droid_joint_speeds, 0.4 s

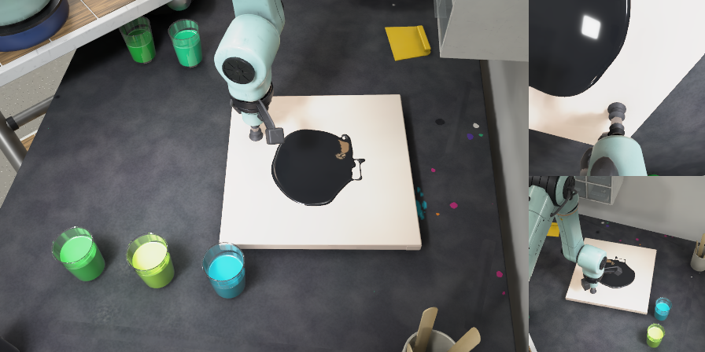R joints -39 52 -1 120 3 8 36, 642 157 27, -1 0 -100, 0 -100 0, 0. Camera 1148 -153 763, -48 30 -82, 60 79 -6

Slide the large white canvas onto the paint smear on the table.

[0.10, 0.14, 0.02, -0.54, -0.11, 0.41, 0.02, 1.00]
